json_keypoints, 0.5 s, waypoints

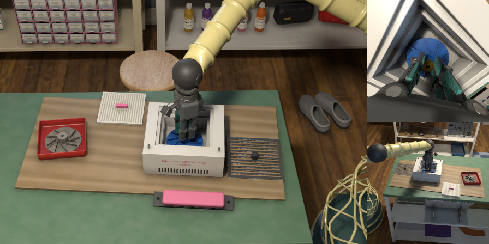R 792 98 81, 1 -1 -100, 42 -91 1, 23. Base. Camera 698 1315 1332, 6 -71 -70, -99 -10 2
{"arm": {"points": [790.8, 98.4, 201.0, 782.6, 117.2, 80.8, 800.5, 78.4, 81.1]}, "base": [0.0, 0.0, 0.000]}

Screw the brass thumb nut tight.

{"arm": {"points": [789.3, 97.9, 200.7, 801.3, 111.1, 80.7, 780.5, 83.2, 80.6]}}
